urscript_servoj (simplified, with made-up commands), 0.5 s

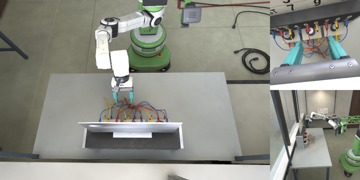R joints 55 111 -75 61 -83 84 10, 958 -175 372, 49 0 -87, 0 -100 0, 66. Torso joints 295. Base. Camera 1250 -87 1181, -39 -4 -92, 0 100 -4
servoj([0.9585, 1.9399, -1.3074, 1.0581, -1.4528, 1.4650, 0.1732])
rq_move(75)
set_torso([0.295])
set_base([0.000, 0.000, 0.0000])

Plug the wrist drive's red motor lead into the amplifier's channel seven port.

servoj([0.8963, 2.0316, -1.2075, 0.9747, -1.4411, 1.6552, 0.1799])
rq_move(0)
set_base([0.000, 0.000, 0.0002])
